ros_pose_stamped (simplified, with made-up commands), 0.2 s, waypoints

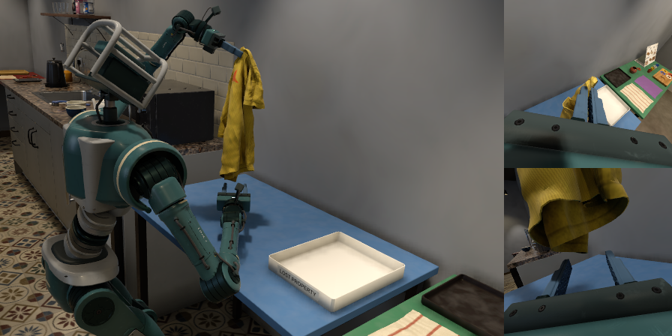R 464 -9 954, 60 77 19, 79 -62 1, 59. L 475 13 1414, 65 -63 -43, -70 -72 0, 4. Base. Camera -413 -1198 1507, 59 74 -31, 79 -61 5
right_pose: {position: {x: 0.4639, y: -0.0088, z: 0.9538}, orientation: {x: -0.570, y: -0.281, z: -0.696, w: 0.336}}
right_gripper: {position: 0.0590}
left_pose: {position: {x: 0.4746, y: 0.0127, z: 1.4143}, orientation: {x: 0.783, y: -0.318, z: 0.496, w: 0.201}}
left_gripper: {position: 0.0039}
base: {forward: 0.0000, left: 0.0000, turn_left: 0.000}

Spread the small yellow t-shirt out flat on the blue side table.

right_pose: {position: {x: 0.4804, y: 0.0082, z: 0.9622}, orientation: {x: -0.560, y: -0.257, z: -0.718, w: 0.324}}
right_gripper: {position: 0.0560}
left_pose: {position: {x: 0.4751, y: 0.0130, z: 1.4145}, orientation: {x: 0.783, y: -0.317, z: 0.497, w: 0.201}}
left_gripper: {position: 0.0019}
